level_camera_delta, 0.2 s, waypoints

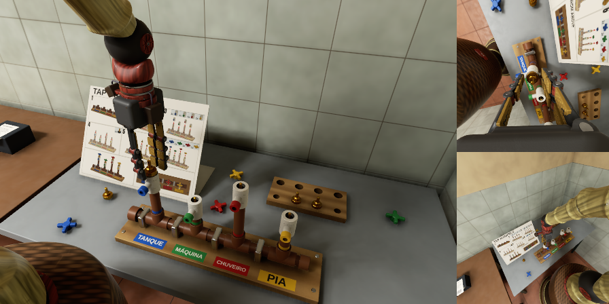R -174 413 540, 0 100 0, 53 0 85, 42. Base. Camera 638, 1 57 82, 100 -2 0

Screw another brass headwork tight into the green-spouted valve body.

R500494500500499500500 B500501500
